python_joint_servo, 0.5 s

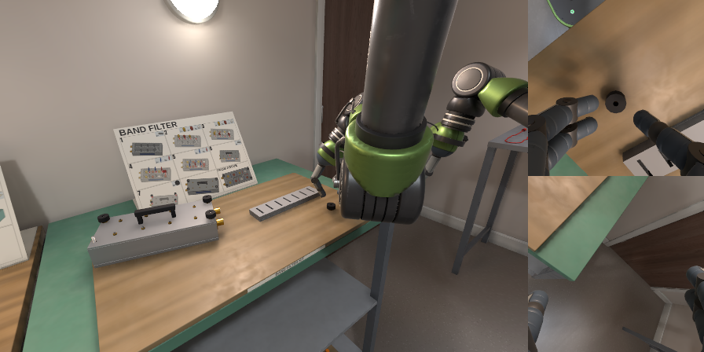R joints 5 -24 139 16 -108 25, 394 -222 145, 67 -7 -74, 62 -48 62, 126, tips 0 -75 146, 12 74 147, -12 74 147. L joints -39 12 92 -42 -109 -90, 465 -6 71, 0 0 -100, 46 89 0, 33, tips 0 25 146, 12 -25 147, -12 -25 147. Torso joints 743. Base. Camera -70 411 404, 86 -34 -38, -39 -92 -6
right.servo_j([0.090, -0.425, 2.419, 0.281, -1.887, 0.437])
right.gripper.move(0.126)
right.move_thumb(0.000, -0.075, 0.146)
right.move_index(0.012, 0.074, 0.147)
right.move_middle(-0.012, 0.074, 0.147)
left.servo_j([-0.689, 0.208, 1.614, -0.728, -1.899, -1.572])
left.gripper.move(0.033)
left.move_thumb(0.000, 0.025, 0.146)
left.move_index(0.012, -0.025, 0.147)
left.move_middle(-0.012, -0.025, 0.147)
torso.move(0.743)
base.move(0.000, 0.000, 0.000)

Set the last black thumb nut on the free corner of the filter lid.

left.servo_j([-0.683, 0.204, 1.524, -0.709, -1.824, -1.511])
left.move_middle(-0.012, -0.025, 0.146)
